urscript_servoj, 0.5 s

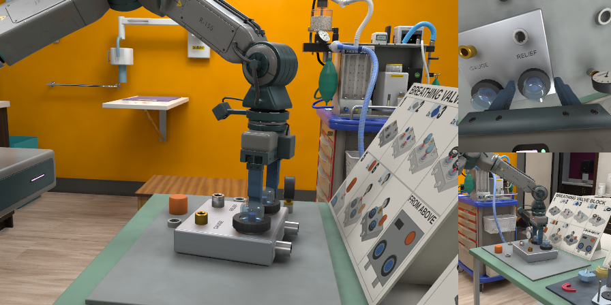R joints -29 56 -49 86 46 60 168, 644 -5 69, 0 0 -100, 33 94 0, 70. Torso joints 564. Base. Camera 642 -716 290, -8 98 -20, 100 9 3
servoj([-0.5069, 0.9762, -0.8513, 1.5001, 0.8086, 1.0475, 2.9351])
rq_move(92)
set_torso([0.564])
set_base([0.000, 0.000, 0.0000])

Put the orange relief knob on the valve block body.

servoj([-0.4687, 0.9014, -0.7725, 1.4987, 0.6941, 1.0338, 2.5229])
set_base([0.000, 0.000, -0.0003])
